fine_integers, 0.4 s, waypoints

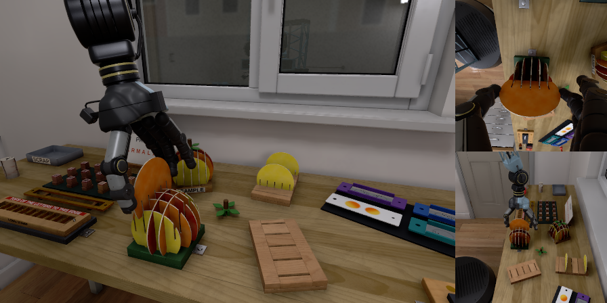R 518 -205 135, -10 -20 -97, 92 -40 -1, 114, tips 0 -72 176, 30 96 176, 0 66 178, -30 96 176. Camera 87 -297 344, 93 -10 -34, -11 -99 0
51828,-20530,13500,25244,16504,-2973,11437,0,-7174,17568,3034,9592,17608,0,6593,17803,-3034,9617,17563

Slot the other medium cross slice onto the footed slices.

51875,-20534,12433,25236,16504,-2958,9913,0,-5407,17706,3034,9555,17631,0,3974,17806,-3034,9436,17661
